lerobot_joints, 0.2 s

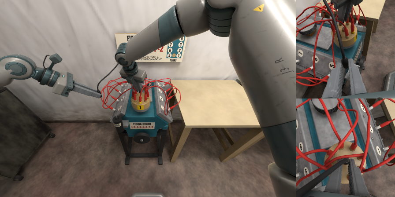R joints 127 -5 -127 88 109 -62 104, 657 56 204, 36 -15 -92, -41 -91 -1, 14. L joints 106 75 -93 124 109 -54 -13, 546 260 256, 36 -61 -71, -86 -50 -1, 14. Torso joints 658. Base. Head 0 40. Camera 140 3 572, 76 0 -65, 0 -100 0
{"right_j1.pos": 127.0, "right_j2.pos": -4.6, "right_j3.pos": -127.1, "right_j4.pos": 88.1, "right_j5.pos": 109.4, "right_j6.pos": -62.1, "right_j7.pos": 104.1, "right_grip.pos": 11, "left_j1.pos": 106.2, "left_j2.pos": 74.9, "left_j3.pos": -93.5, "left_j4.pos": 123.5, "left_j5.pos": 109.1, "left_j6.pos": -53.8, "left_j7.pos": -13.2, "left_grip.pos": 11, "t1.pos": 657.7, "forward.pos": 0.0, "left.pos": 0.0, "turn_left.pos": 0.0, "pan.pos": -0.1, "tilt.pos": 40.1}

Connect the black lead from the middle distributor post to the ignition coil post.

{"right_j1.pos": 126.7, "right_j2.pos": -4.6, "right_j3.pos": -127.2, "right_j4.pos": 88.1, "right_j5.pos": 109.2, "right_j6.pos": -62.0, "right_j7.pos": 104.3, "right_grip.pos": 0, "left_j1.pos": 106.2, "left_j2.pos": 75.0, "left_j3.pos": -93.5, "left_j4.pos": 123.5, "left_j5.pos": 109.2, "left_j6.pos": -53.7, "left_j7.pos": -13.3, "left_grip.pos": 0, "t1.pos": 657.6, "forward.pos": 0.0, "left.pos": 0.0, "turn_left.pos": 0.0, "pan.pos": 0.0, "tilt.pos": 40.0}
